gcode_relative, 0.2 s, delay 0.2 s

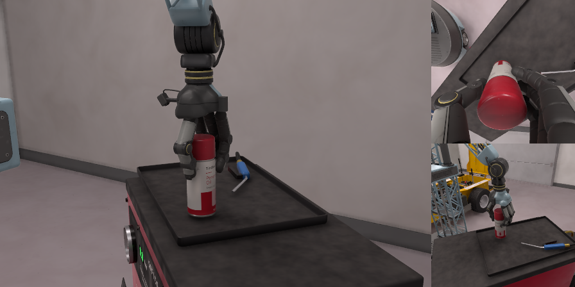R 107 730 118, 0 0 -100, 0 100 0, 59, tips 0 -44 175, 30 25 178, 0 38 178, -30 25 178. Camera 628 -104 411, -49 84 -24, 87 50 -1

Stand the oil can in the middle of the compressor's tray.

G91 G1 X-11.2 Y35.6 Z9.5 A0.0 B0.0 C0.0 S44.0
